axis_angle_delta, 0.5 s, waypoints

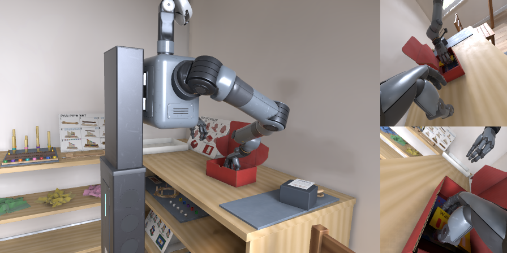R 496 111 807, 0 3 -100, -1 100 3, 50, tips 19 15 124, 27 81 125, 6 82 125, -16 82 121. L 462 414 946, -1 1 -100, -34 94 1, 50, tips 17 -14 123, 27 -80 124, 6 -80 125, -13 -40 67. Base. Camera -354 -895 1216, 50 86 -13, 87 -50 3

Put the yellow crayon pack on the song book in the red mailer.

right position: 0.1 -0.1 -1.8; rotation: 0.08 -0.88 -0.48 0.2; gripper: 3.5; thumb: 0.0 1.3 -0.1; index: 0.0 -0.6 -0.1; middle: 0.0 -0.4 0.0; ring: 0.0 -0.2 0.0
left position: 0.0 0.0 0.0; gripper: 5.0; thumb: 0.0 0.0 0.0; index: 0.0 0.0 0.0; middle: 0.0 0.0 0.0; ring: 0.0 0.0 0.0
base: 0.0 0.0 0.0
